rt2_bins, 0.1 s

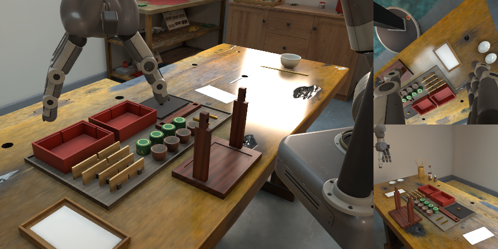R 133 528 341, 0 0 -100, 0 100 0, 152, tips 0 -92 176, 30 90 178, 0 90 178, -30 90 178. Base. Camera -400 562 567, 84 -28 -47, -29 -96 4

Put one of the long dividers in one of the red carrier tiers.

0 129 128 127 128 128 127 0 128 130 128 128 126 128 128 126 128 128 126 128 128 128 128
